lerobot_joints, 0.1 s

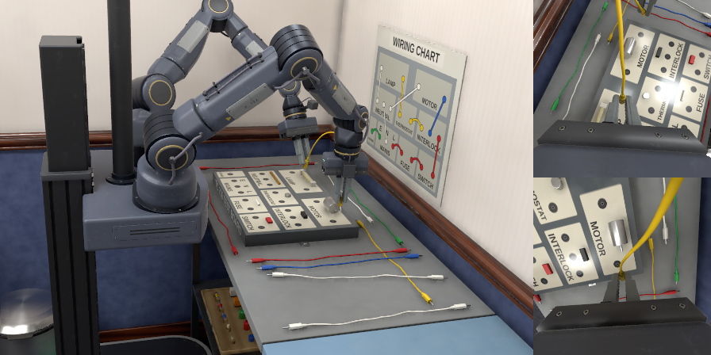R joints 1 48 15 90 -37 52 -48, 519 -129 108, 0 4 -100, 99 -13 0, 10. L joints 22 42 30 103 -22 32 -57, 496 99 130, 13 -47 -87, -96 -27 0, 11. Torso joints 534. Base. Camera -104 -1508 750, 27 89 -37, 96 -27 6
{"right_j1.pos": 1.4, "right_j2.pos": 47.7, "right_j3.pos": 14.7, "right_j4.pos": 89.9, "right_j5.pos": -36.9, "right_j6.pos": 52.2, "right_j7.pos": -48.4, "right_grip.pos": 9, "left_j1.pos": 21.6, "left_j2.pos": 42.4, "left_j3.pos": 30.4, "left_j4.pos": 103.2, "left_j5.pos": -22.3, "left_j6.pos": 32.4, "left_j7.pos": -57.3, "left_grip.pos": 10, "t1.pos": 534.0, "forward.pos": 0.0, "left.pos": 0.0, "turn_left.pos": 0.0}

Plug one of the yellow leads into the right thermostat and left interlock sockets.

{"right_j1.pos": 2.3, "right_j2.pos": 47.1, "right_j3.pos": 15.6, "right_j4.pos": 91.2, "right_j5.pos": -36.3, "right_j6.pos": 50.9, "right_j7.pos": -49.1, "right_grip.pos": 0, "left_j1.pos": 22.1, "left_j2.pos": 42.2, "left_j3.pos": 30.7, "left_j4.pos": 104.4, "left_j5.pos": -22.1, "left_j6.pos": 31.1, "left_j7.pos": -57.1, "left_grip.pos": 0, "t1.pos": 534.0, "forward.pos": 0.2, "left.pos": 0.2, "turn_left.pos": 0.0}
